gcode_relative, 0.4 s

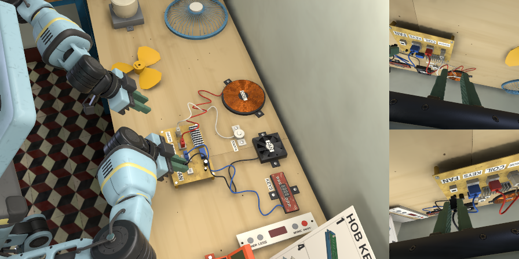R 605 -97 81, 67 -10 -74, 16 99 1, 13. L 574 86 149, 61 -10 -79, 16 99 0, 26. Camera 382 -671 1139, 24 52 -82, 91 -42 0

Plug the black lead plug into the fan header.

T1 G91 G1 X11.4 Y0.8 Z-10.1 A-0.9 B-6.2 C0.1 S0.0
